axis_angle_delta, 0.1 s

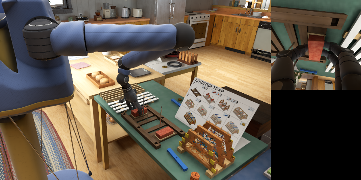R 571 -50 826, 36 -2 -93, -20 98 -9, 39, tips 0 -32 176, 15 29 178, -15 29 178. Camera 96 -1127 1575, 35 82 -45, 92 -39 1

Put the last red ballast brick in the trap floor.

position: 0.1 -0.3 -0.3; rotation: 0.89 0.45 0.02 4.1; gripper: 2.4; thumb: 0.0 2.6 -0.9; index: 0.0 -2.0 -0.6; middle: 0.0 -2.0 -0.7
